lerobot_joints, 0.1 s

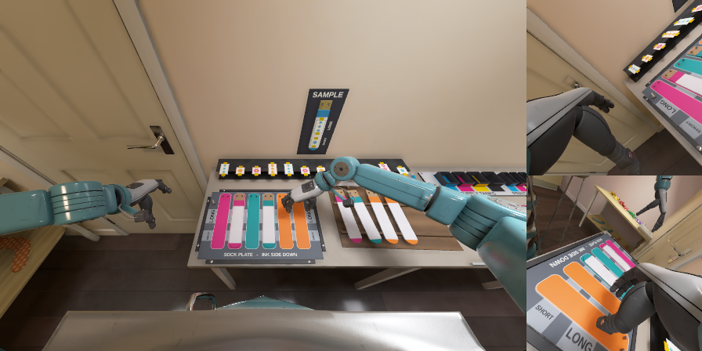R joints 56 40 -76 88 94 -55 -57, 426 -125 67, -1 0 -100, -2 100 0, 51, tips 15 13 124, 21 80 126, 4 80 125. L joints 96 80 -122 135 31 -55 77, 379 311 162, 0 0 -100, -100 0 0, 96, tips 15 12 123, 21 -106 124, 4 -106 125. Torso joints 425. Base. Head 0 50. Camera 111 0 627, 64 0 -77, 0 -100 0
{"right_j1.pos": 56.0, "right_j2.pos": 39.6, "right_j3.pos": -76.0, "right_j4.pos": 87.6, "right_j5.pos": 93.7, "right_j6.pos": -54.5, "right_j7.pos": -56.6, "right_grip.pos": 54, "right_thumb_x.pos": 15.1, "right_thumb_y.pos": 13.5, "right_thumb_z.pos": 124.5, "right_index_x.pos": 20.8, "right_index_y.pos": 79.6, "right_index_z.pos": 125.8, "right_middle_x.pos": 3.8, "right_middle_y.pos": 80.3, "right_middle_z.pos": 125.4, "left_j1.pos": 96.2, "left_j2.pos": 79.5, "left_j3.pos": -121.9, "left_j4.pos": 134.6, "left_j5.pos": 30.5, "left_j6.pos": -55.0, "left_j7.pos": 77.4, "left_grip.pos": 100, "left_thumb_x.pos": 15.2, "left_thumb_y.pos": 12.0, "left_thumb_z.pos": 123.1, "left_index_x.pos": 21.2, "left_index_y.pos": -105.7, "left_index_z.pos": 124.2, "left_middle_x.pos": 4.1, "left_middle_y.pos": -106.2, "left_middle_z.pos": 125.3, "t1.pos": 424.6, "forward.pos": 0.0, "left.pos": 0.0, "turn_left.pos": 0.0, "pan.pos": 0.1, "tilt.pos": 50.0}

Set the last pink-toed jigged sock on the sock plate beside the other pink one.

{"right_j1.pos": 55.4, "right_j2.pos": 46.1, "right_j3.pos": -74.7, "right_j4.pos": 86.4, "right_j5.pos": 99.6, "right_j6.pos": -56.7, "right_j7.pos": -65.6, "right_grip.pos": 54, "right_thumb_x.pos": 15.2, "right_thumb_y.pos": 13.7, "right_thumb_z.pos": 124.4, "right_index_x.pos": 20.8, "right_index_y.pos": 79.8, "right_index_z.pos": 125.8, "right_middle_x.pos": 3.8, "right_middle_y.pos": 80.3, "right_middle_z.pos": 125.4, "left_j1.pos": 96.2, "left_j2.pos": 79.5, "left_j3.pos": -121.9, "left_j4.pos": 134.6, "left_j5.pos": 30.6, "left_j6.pos": -55.1, "left_j7.pos": 77.4, "left_grip.pos": 100, "left_thumb_x.pos": 15.2, "left_thumb_y.pos": 12.0, "left_thumb_z.pos": 123.1, "left_index_x.pos": 21.2, "left_index_y.pos": -105.7, "left_index_z.pos": 124.2, "left_middle_x.pos": 4.1, "left_middle_y.pos": -106.2, "left_middle_z.pos": 125.3, "t1.pos": 424.5, "forward.pos": 0.0, "left.pos": 0.0, "turn_left.pos": 0.0, "pan.pos": 0.0, "tilt.pos": 49.9}
